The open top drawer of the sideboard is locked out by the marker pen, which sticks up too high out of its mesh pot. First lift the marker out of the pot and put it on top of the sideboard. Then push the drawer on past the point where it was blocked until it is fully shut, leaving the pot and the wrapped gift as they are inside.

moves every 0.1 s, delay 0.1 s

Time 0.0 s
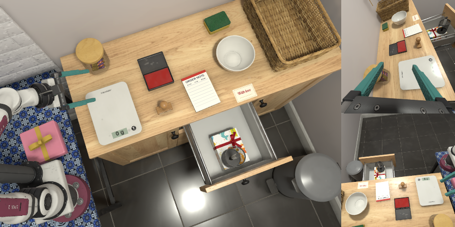C577 R432714323560569541518538409080

hold
R504500503
R511499507499498499495
R522499513498497499500
R533499517498496498495
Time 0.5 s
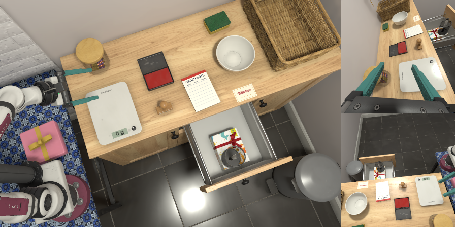C577 R434714324560569541519537409076

R542500518498495497500
R548501517498494497496
R552503514497494496500
R553504510497495495497
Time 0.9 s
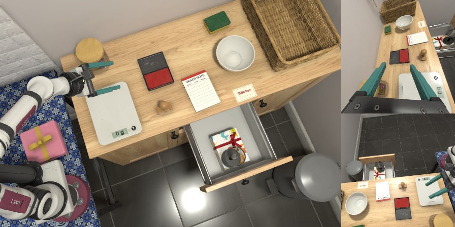C577 R454714332559569543528533410067

R554505506497495495500
R555507501497495496496
R554508497498495496500
R553509494498496495497
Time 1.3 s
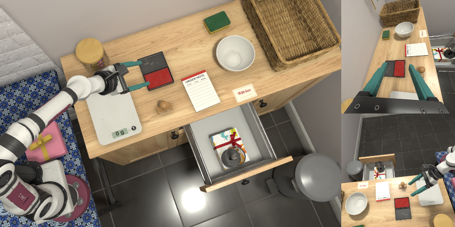C577 R477717334559568544536526411060

R552511490497496495500
R552513486497496495497
R551514483497497496500
R549514480497497496497
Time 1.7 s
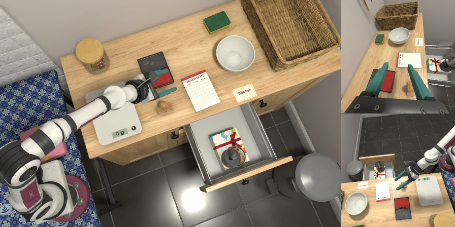C577 R498723329560566545543520412054

R548515477497497496500
R546517474497497496500
R544518471497497497500
R541519469497497496495
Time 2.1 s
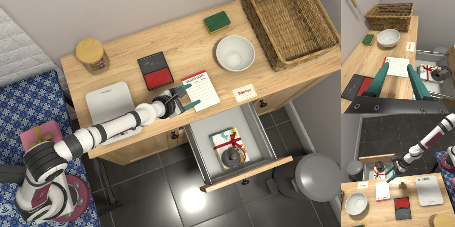C577 R518731319561566545548515414051

R539520468497498496500
R537521466497498496500
R534522463498498497500
R532524461498498497500
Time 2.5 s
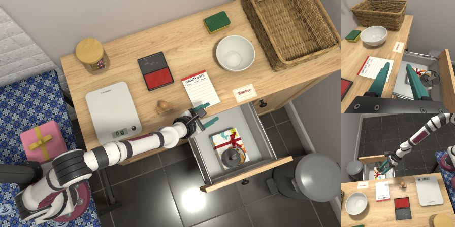C577 R534740305561565545553509416046

R529525460498498497500
R526526459498499497500
R523527458498499497500
R520528457498499497500
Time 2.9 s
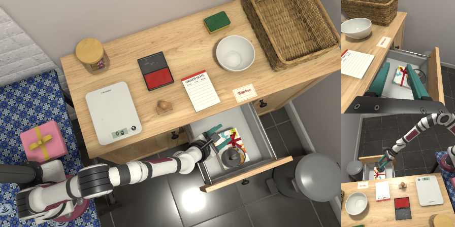C577 R545751288562563546556505417046

R516526459498499497500
R512524463498499498500
R508520469499499498500
R505515477
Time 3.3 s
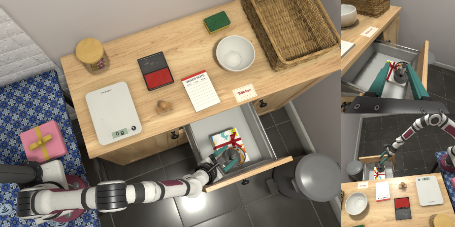C577 R551762272563562546558501418046

R503508486
R502503494
hold
R500500500
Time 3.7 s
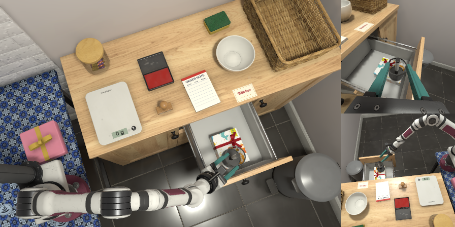C577 R553765266564562546558500419046

hold
R502504503499500500500
R506510506
R512517509
R517522513
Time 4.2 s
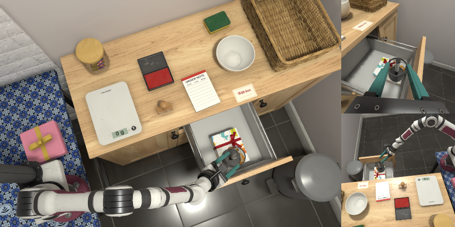C577 R554768268564562545558500419046

R518521514
R516516511
R510510507
hold
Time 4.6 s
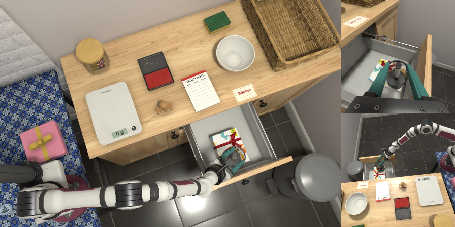C577 R561776273564562545558500419046

R501501501
R501500500500500499460
R500500500500500500460
R500500500500500500460
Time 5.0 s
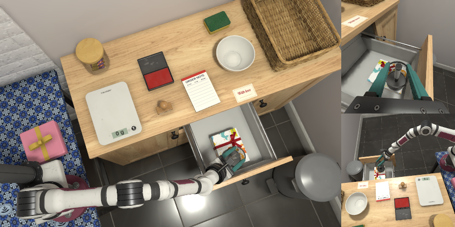C577 R562776274564562545558499419038

R500500500500500500470
R500500500
hold
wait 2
R500491500
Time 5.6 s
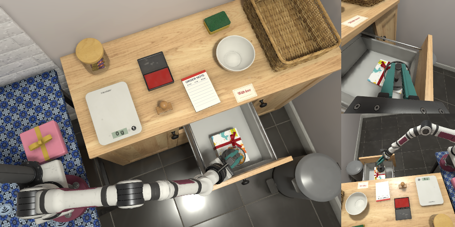C577 R562776274564562545558500419015

R501480499
R501467499
R500456500
R499448501
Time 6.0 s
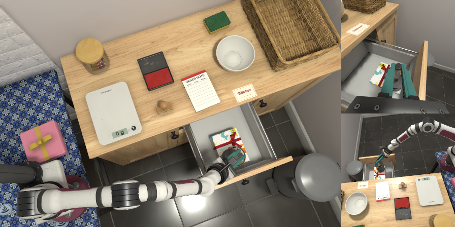C577 R562766273564562545558500418015

R499444501
R498443503
R495445507501498500500
R484455517501496500500
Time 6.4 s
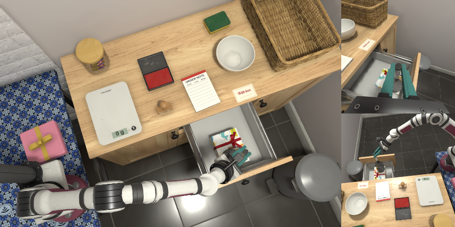C577 R561742274564562545558499419015

R472467528500495500500
R465482537500493500500
R460495541500492500500
R459500543500492501500
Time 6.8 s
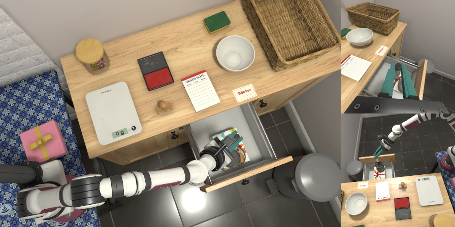C577 R549730287561562550564499423015

R458502543500491501500
R458503542501491501500
R458503542501492500500
R458502543500492500500
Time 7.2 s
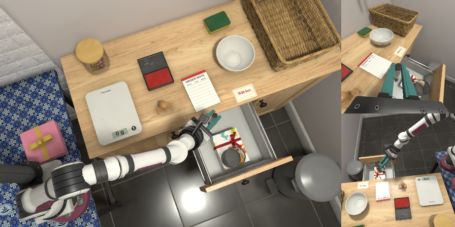C577 R532730305554562557573499431015

R457503543500491501500
R457503543500491501500
R459503542500492501500
R462509538500492501500
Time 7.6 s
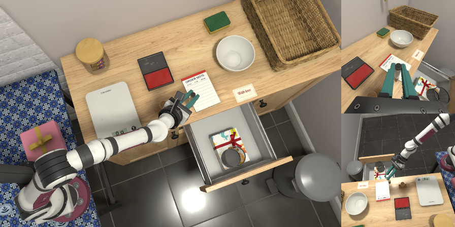C577 R514731323548562562580499440015

R467516532501493500500
R479519520501496500500
R491518509
R497512502
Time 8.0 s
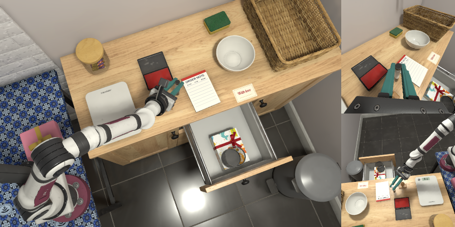C577 R503737334543562566584500446015

hold
hold
hold
R500500501500499500500
R500502501
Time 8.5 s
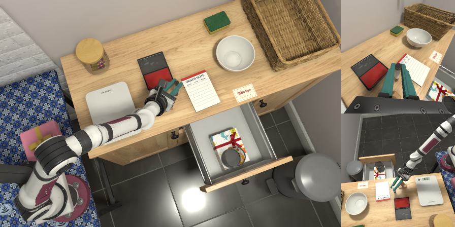C577 R502739334542562566584500446015

R500503500
R500504499
R500505499
R500500500
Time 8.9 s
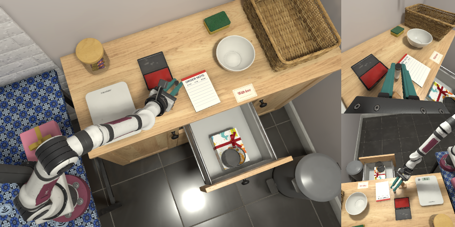C577 R502739335542561567585500447015

hold
hold
hold
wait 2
R500500500500500500531
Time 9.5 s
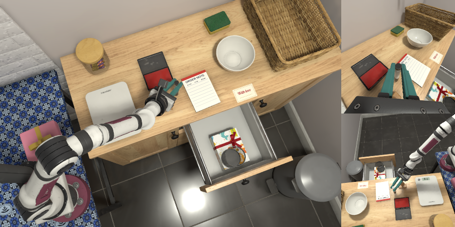C577 R502739335542562567585500447015

hold
hold
hold
hold
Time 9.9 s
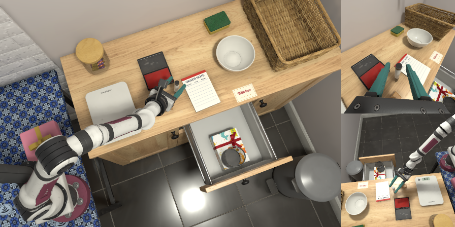C577 R502739335542562567585500447046

hold
R499500498
R495499492
R491498483499500501500
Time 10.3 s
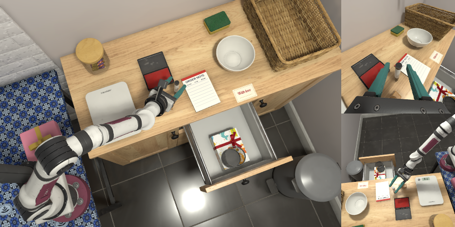C577 R502739334542562567585500447046

R487498471
R488499461500500500494
R502504455500501500500
R518509453500502500489
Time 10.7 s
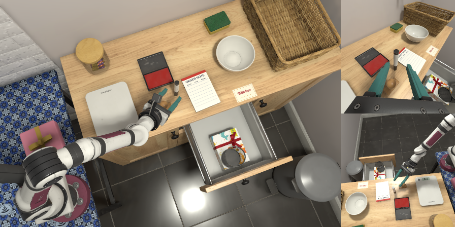C577 R498738320542562566585500447045

R527512453
R530512453499502501495
R531512453
R532512453499502500496
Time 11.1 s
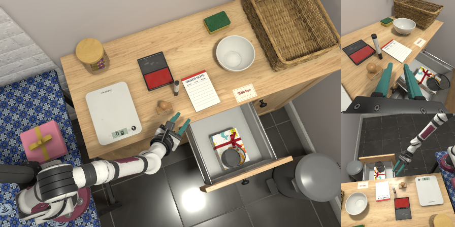C577 R509743300543562565583501445030

R532512453499502500500
R531512453499503500495
R531512453
R532511454499502500495
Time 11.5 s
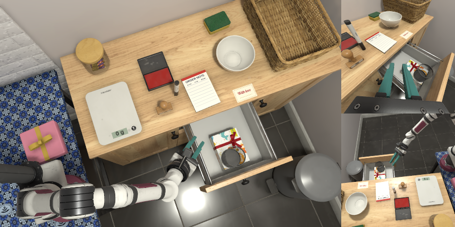C577 R522748281544563564582501443021

R532512453499502500500
R531512453499503499495
R531512453
R531512453500503500497
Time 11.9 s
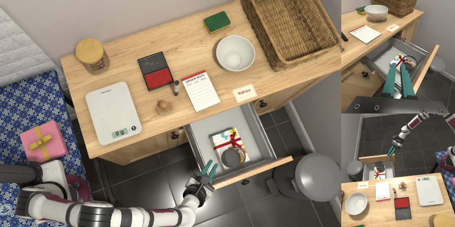C577 R533752264545563563581500441011

R532512453
R532512453499502500500
R531516454499503499500
R528522459499503499493
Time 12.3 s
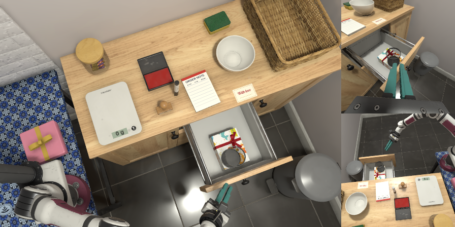C577 R548758241546563562580501439007

R520534473499503500500
R510544489499503500500
R501545506
R496538517500502499500
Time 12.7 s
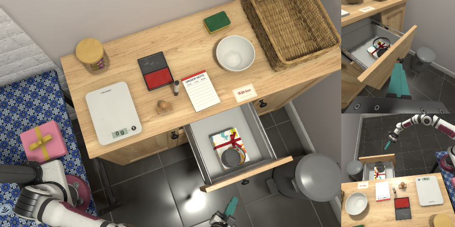C577 R554773233548564560578501437000

R493525520
R493513517499501500500
R496505510
hold
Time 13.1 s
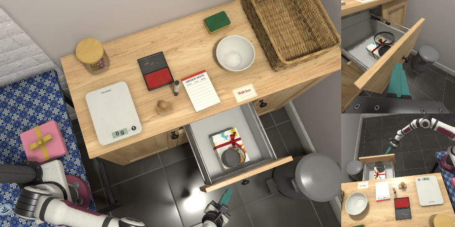C577 R552782240550564559577500436000

hold
R500500501
R498500506501500500500
R495500513
R492500521501498500500
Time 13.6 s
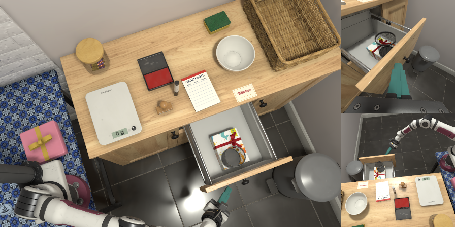C577 R551783242550563559577500436000

R489500532501495500500
R485500542500493500500
R483500548500492500500
R481500552501491501500
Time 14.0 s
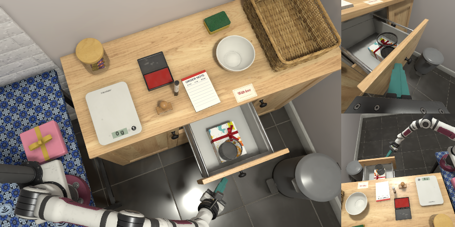C577 R548783252548563561579499438000

R481500552501490501500
R481499552500490501500
R480499552500491501500
R480499552501491500500
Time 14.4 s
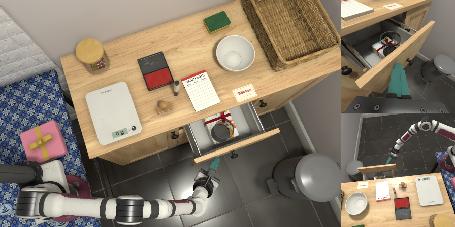C577 R541782272540564566585500448000

R480499551501490500500
R480499550501490501500
R480499548501491501500
R483499541501492500500
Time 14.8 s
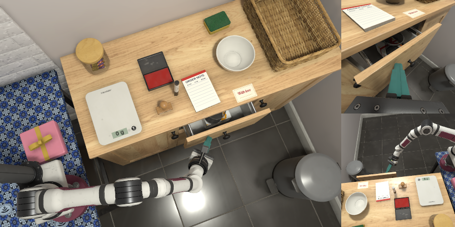C577 R534782293532564570591500458000

R485499533501493500500
R489499523
R491499517
R492499513
